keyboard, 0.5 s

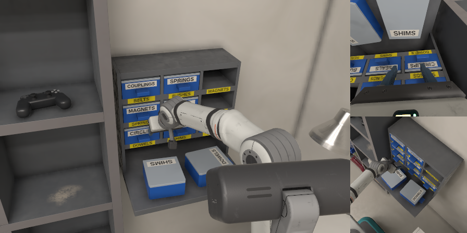R -33 641 972, -21 75 63, -95 0 -32, 63. Base. Camera 868, 2 51 86, 100 -3 0

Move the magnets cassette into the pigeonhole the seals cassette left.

> a56 r29 w22
